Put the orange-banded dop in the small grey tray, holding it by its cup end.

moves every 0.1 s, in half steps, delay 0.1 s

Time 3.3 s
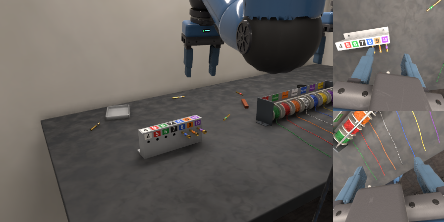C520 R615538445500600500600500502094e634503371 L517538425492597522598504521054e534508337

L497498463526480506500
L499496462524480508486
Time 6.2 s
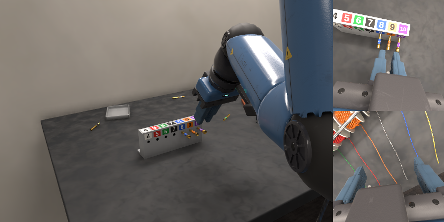C520 R615564445500600500600500502094e634529371 L516563410472582550588500548014e534525301

L500502500
L498510504
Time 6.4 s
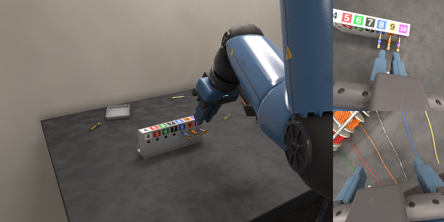C520 R615565445500600500600500502094e634529371 L516563410472582550588500548014e534525301

L495522511500498500500
L491534518
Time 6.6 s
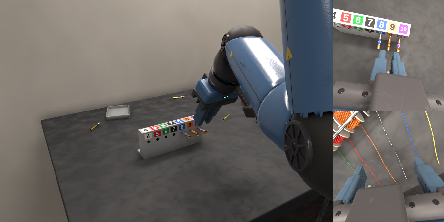C520 R615565445500600500600500502094e634529371 L516565411472582550587500549014e534526302

L489540522
L489536522
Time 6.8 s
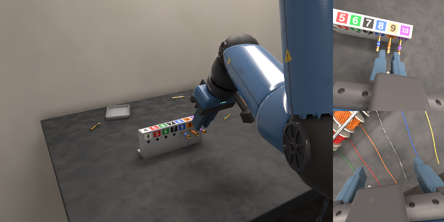C520 R615565445500600500600500502094e634529371 L515570414472582550587500549014e535527305

L491530518
L492522513
